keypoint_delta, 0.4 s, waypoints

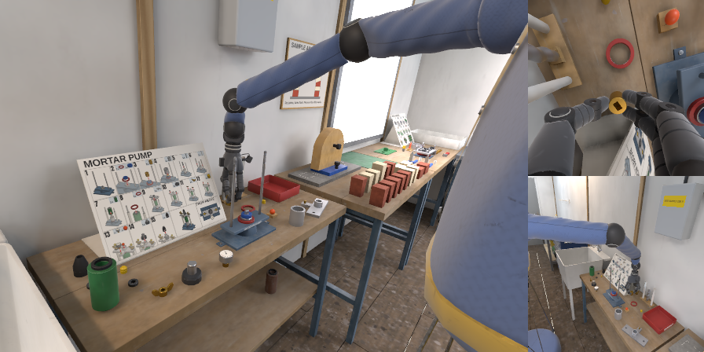R -91 456 1055, -1 100 -1, 50 0 -87, 20, tips 0 -22 176, 15 20 178, -15 22 178. Base. Camera 528, 3 33 94, 100 -9 0

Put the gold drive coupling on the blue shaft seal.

R527411445511501489491501511t500510497i500494498m500492498 B500500500
